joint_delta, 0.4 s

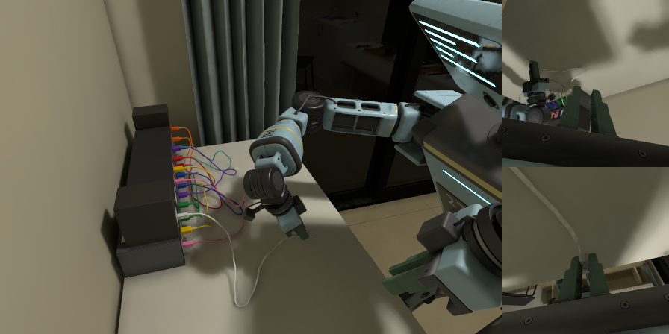R joints 128 30 -102 87 120 -97 -122, 473 -158 853, -50 2 -87, -5 -100 1, 11. L joints 132 48 -62 112 -77 90 -165, 488 158 1092, 30 -41 -86, 80 60 -1, 14. Torso joints 325. Base. Camera 725 345 1433, -19 -81 -56, -97 24 -2

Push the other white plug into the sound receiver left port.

R507571518474541552669489 L501500500500501501500500 T499 B500500500
